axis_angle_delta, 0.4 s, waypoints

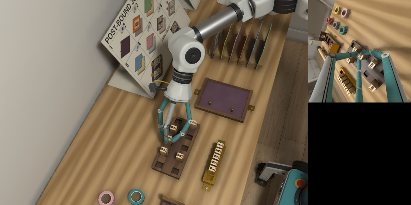R 594 186 62, -5 61 -79, 8 -78 -62, 16, tips 0 -12 198, 14 6 199, -16 7 199. Camera 374 518 966, 31 -41 -86, -87 -48 -8

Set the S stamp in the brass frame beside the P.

position: -3.5 0.9 4.7; gripper: 0.1; thumb: 0.0 0.0 0.0; index: -0.6 -0.1 -0.1; middle: 0.6 -0.1 -0.1
